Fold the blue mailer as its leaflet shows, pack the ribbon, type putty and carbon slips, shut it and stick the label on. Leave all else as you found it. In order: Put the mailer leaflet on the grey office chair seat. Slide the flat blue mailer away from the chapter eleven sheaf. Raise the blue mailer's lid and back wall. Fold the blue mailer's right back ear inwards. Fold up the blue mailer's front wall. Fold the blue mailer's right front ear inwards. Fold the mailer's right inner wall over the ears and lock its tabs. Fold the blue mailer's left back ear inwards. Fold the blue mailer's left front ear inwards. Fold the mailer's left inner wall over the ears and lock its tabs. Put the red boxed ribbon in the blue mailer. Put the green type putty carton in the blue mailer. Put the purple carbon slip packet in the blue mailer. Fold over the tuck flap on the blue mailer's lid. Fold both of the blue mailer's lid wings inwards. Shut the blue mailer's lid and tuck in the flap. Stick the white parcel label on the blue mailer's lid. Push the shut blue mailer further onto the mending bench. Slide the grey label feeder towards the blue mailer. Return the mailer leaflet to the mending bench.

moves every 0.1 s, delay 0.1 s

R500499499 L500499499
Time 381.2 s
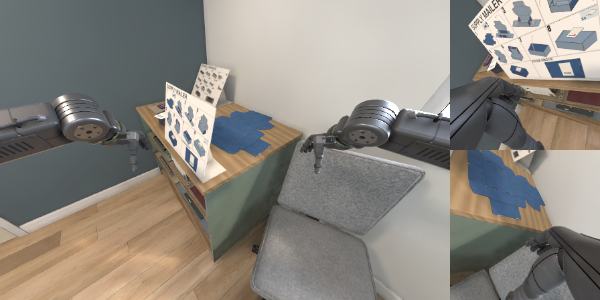C537 R566577339500600499502501600081t513490603i518589604m503590605r489590602l476588586e619537262 L434575340500600500499500400081t513510603i518411604m503410605r489410602l476412586e379534263 E501537

R500497499 L500497499
R500491499e500491501 L500491499e500491501
R500482499e500482501 L500482499e500482501
R500473499e500474501 L500474499e500474501
R500467499e499470501 L500468499e501470501
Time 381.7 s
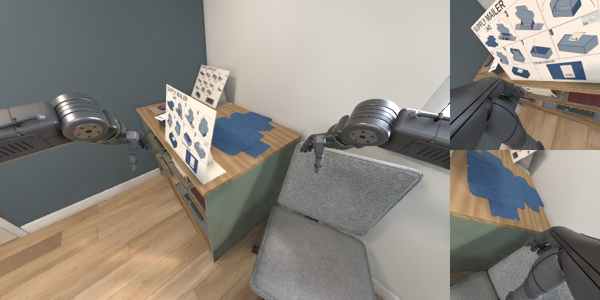C537 R566577339500600499502501600081t513490603i518589604m503590605r489590602l476588586e619537262 L434574340500600500499500400081t513510603i518411604m503410605r489410602l476412586e378535263 E501537

R500466499e499470501 L500466499e501470501
R500468499e499471501 L500467499e501471501
R500472499e499472501 L500471499e501472501
R500473499e499473501 L500473499e500473501
R500476499e500474501 L500476499e500474501
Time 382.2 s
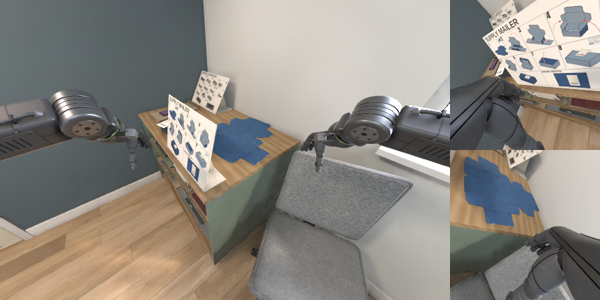C537 R566576340500600499502501600081t513490603i518589604m503590605r489590602l476588586e619536262 L434573340500600500499500400081t513510603i518411604m503410605r489410602l476412586e379534263 E501537

R500481499e500477501 L500481498e500477501
hold
hold
hold
hold
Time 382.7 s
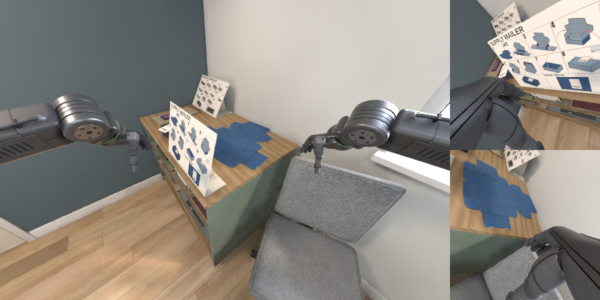C537 R566577340500600499502501600081t513490603i518589604m503590605r489590602l476588586e619537262 L434575340500600500499500400081t513510603i518411604m503410605r489410602l476412586e378534263 E501537

hold
L500499499
E500510
E499532
E498557
E497568
E497556
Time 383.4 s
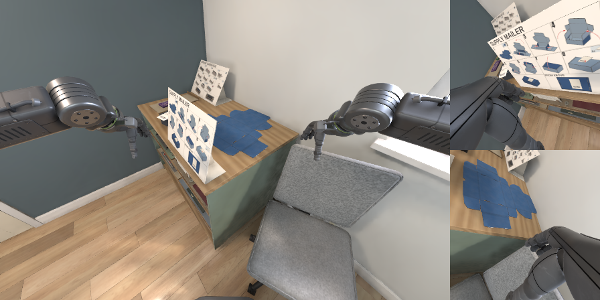C546 R565574341500600499502501600081t513490603i518589604m503590605r489590602l476588586e619533264 L433571341500600500499500400081t513510603i518411604m503410605r489410602l476412586e378531264 E500546

hold
hold
hold
hold
hold
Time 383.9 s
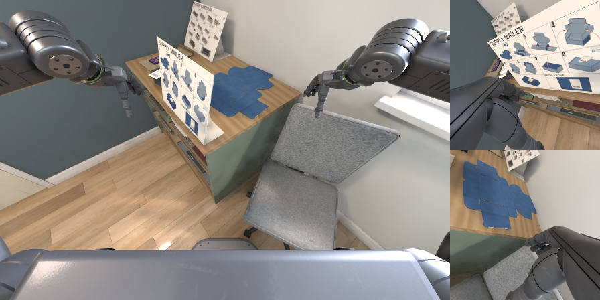C555 R564571344500600499501501600081t513490603i518589604m503590605r489590602l476588586e619530267 L432568343500600500500500400081t513510603i518411604m503410605r489410602l476412586e378528266 E500554

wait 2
B500503498
B502510492
B504519484
B506529475
B507539468
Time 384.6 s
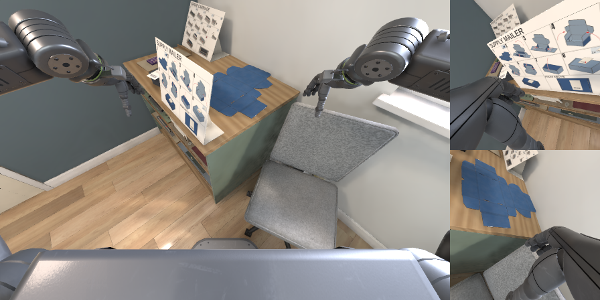C555 R564571344499600499501501600081t513490603i518589604m503590605r489590602l476588586e616530267 L432568343500600500500500400081t513510603i518411604m503410605r489410602l476412586e375528268 E500554

B509547462
B511553456
B512558451
B513562448
B514564446
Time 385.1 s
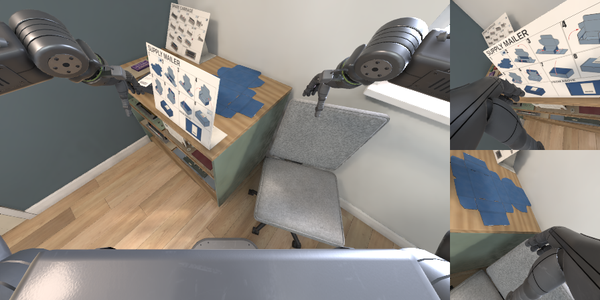C555 R564571344499600499501501600081t513490603i518589604m503590605r489590602l476588586e616530266 L432568343500600500500500400081t513510603i518411604m503410605r489410602l476412586e375528269 E500554

B515565445
B515565446
B514563448
B512560450
B511555454
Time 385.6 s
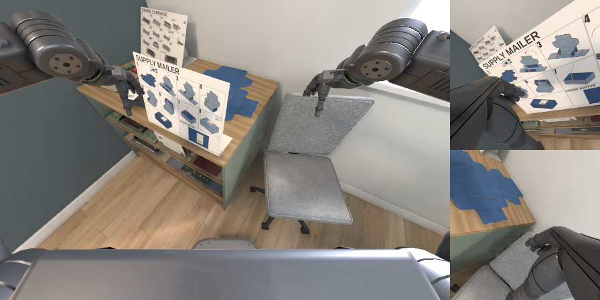C555 R564571344500600499501501600081t513490603i518589604m503590605r489590602l476588586e617530266 L432568343500600500500500400081t513510603i518411604m503410605r489410602l476412586e376528268 E500554

B510549459
B509541466
R502500499 B507533473
B504524480
B502514488
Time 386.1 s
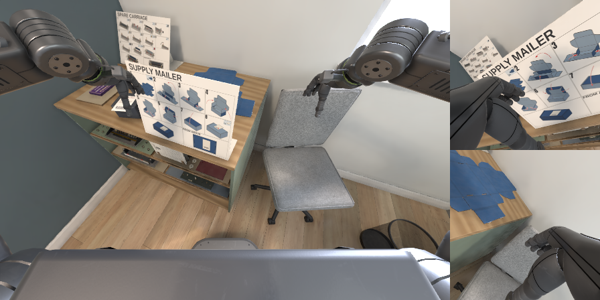C555 R565571344500600499501501600081t513490603i518589604m503590605r489590602l476588586e619530266 L433569343500600500500500400081t513510603i518411604m503410605r489410602l476412586e378528266 E500554

hold
hold
hold
hold
hold
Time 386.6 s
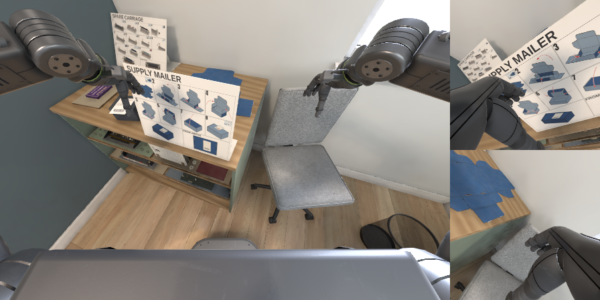C555 R564571344499600499501501600081t513490603i518589604m503590605r489590602l476588586e618530267 L432568343500600500500500400081t513510603i518411604m503410605r489410602l476412586e378528266 E500554

hold
hold
hold
R479497501499502504500t500501500i500499500m500499500r500499500l500499500
R457494504499505507500t500506501i500494501m500493500r500493500l500495503
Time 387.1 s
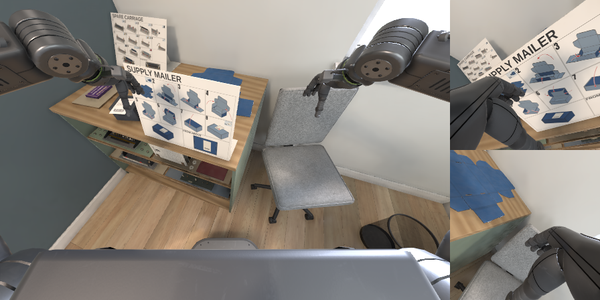C555 R564571344499600499501501600081t513490603i518589604m503590605r489590602l476588586e618530268 L432568343500600500500500400081t513510603i518411604m503410605r489410602l476412586e378528266 E500554

R440492507498507509500t500511501i500489501m500488500r500488500l500492504
R435491508498507510500t500515501i500486501m500488500r500488500e467479538
R436490509498507511500t500513500i500488500m500488500r500488500l501492503e464479536
R437490509499507511500t500511500i500489500m500488500r500488500l501492502e461481535
R438489510499508511500t500504500i500499500m500498500r500494500l500492502e459485534
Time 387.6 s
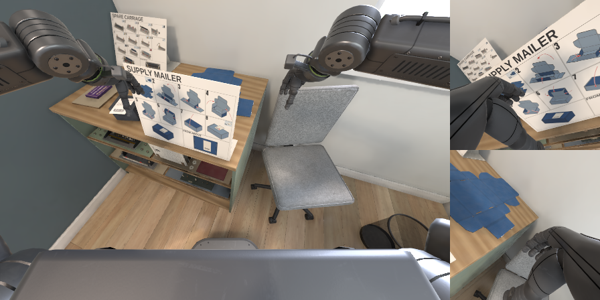C555 R539567348486599497510504599054t513506605i518572606m503574605r490573602l477577591e604521284 L432568343500600500500500400081t513510603i518411604m503410605r489410602l476412586e378528265 E500554

R438489511498507510500t501519498i500491499m500495499r500495500l500492501e456488533
R438489513498507510500t500504500i500496500m500496500r500497500l500495500e454490531
R438488514498507510500t501512498i500492499m500494499l500497500e452491528
R439487515498507510500t500495500i500501500m500498500e450494526
R439487516498507510500e449496523
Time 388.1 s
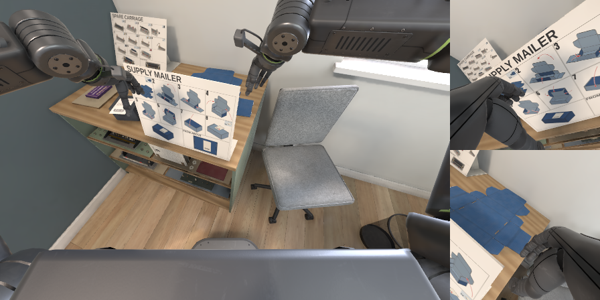C555 R511563354471596496520510597032t512520604i518563605m503565605r490566602l477568592e584516297 L432568343500600500500500400081t513510603i518411604m503410605r489410602l476412586e378528265 E500554

R439486518498507510500t500492501e447498521
R440486519498507509500t501495501e445501518
R441486520498507509500t500498500e442503516
R442487522497507508500t500501500e439507513
R443491522495506507500t500501500e435510510
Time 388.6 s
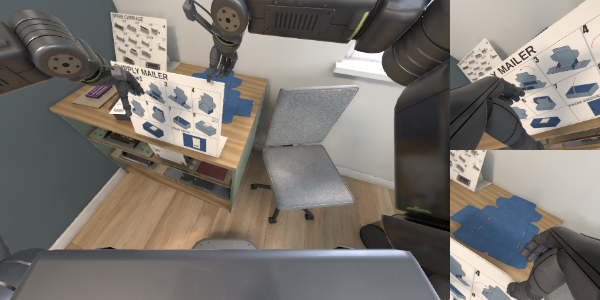C555 R484557362458591496529518594041t513512604i518566605m503566605r490566602l477568592e560516305 L432568342500600500500500400081t513510603i518411604m503410605r489410602l476412586e378528265 E500554

R448495520494505505500
R465498513496504504500
R483499506
hold
hold
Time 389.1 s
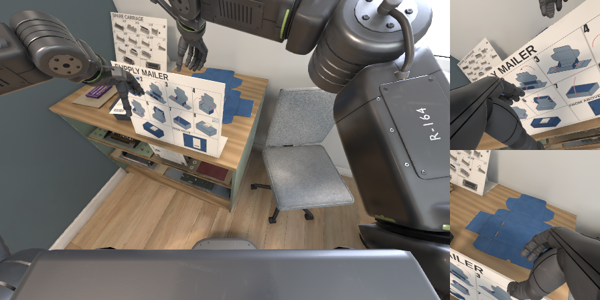C555 R467555368452588492533526591040t513513605i518566605m503566605r490566602l477568592e543520306 L433569342500600500500500400081t513510603i518411604m503410605r489410602l476412586e379528265 E500554

hold
hold
hold
hold
R503499498
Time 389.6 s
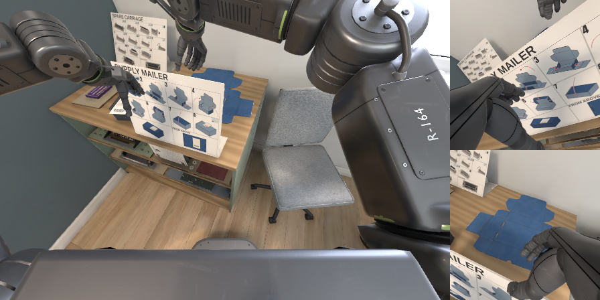C555 R467555369452587493533526591040t513513605i518566605m503566605r490566602l477568592e542520306 L432569342500600500500500400081t513510603i518411604m503410605r489410602l476412586e379528265 E500554

hold
hold
hold
hold
R489500501
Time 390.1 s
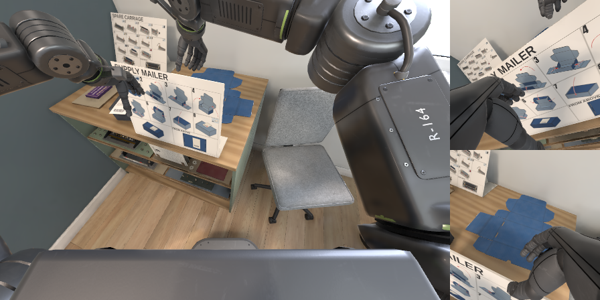C555 R467555369452587493533526591040t513513605i518566605m503566605r490566602l477568592e543520306 L432569342500600500500500400081t513510603i518411604m503410605r489410602l476412586e379528265 E500554

R477503503500500502500
R468509503501500502500
R467515503501500503500
R470522501502500503500
R476525499
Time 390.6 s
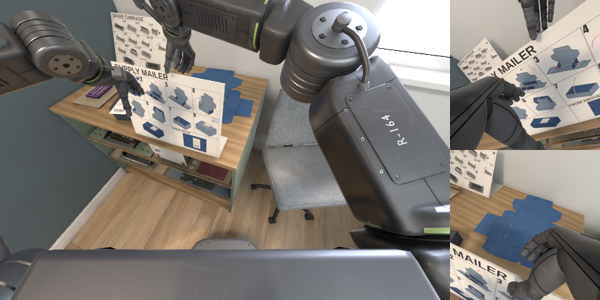C555 R455560370450586493532526591040t513513605i518566605m503566605r490566602l477568592e531525305 L433569342500600500500500400081t513510603i518411604m503410605r489410602l476412586e379528265 E500554

R482524497501500502500
R487519497
R493512497
hold
hold
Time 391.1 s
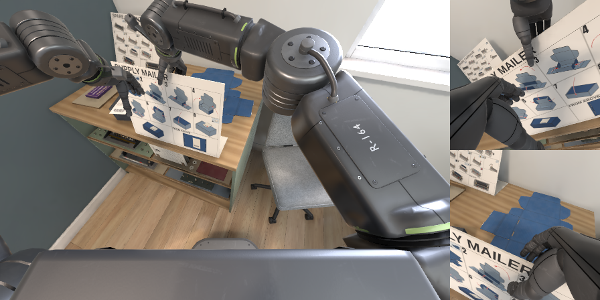C555 R449568370448585493532526591040t513513605i518566605m503566605r490566602l477568592e526530305 L433569342500600500500500400081t513510603i518411604m503410605r489410602l476412586e379528265 E500554

Rt500503500i500497500m500498500r500497500l500498500
R501499499t500505500i500495500m500496500r500495500l500496500
Rt500505500m500496500r500495500
Rt500504500i500495500m500496500r500495500l500496500
Rt500504500i500495500m500496500r500495500l500496500
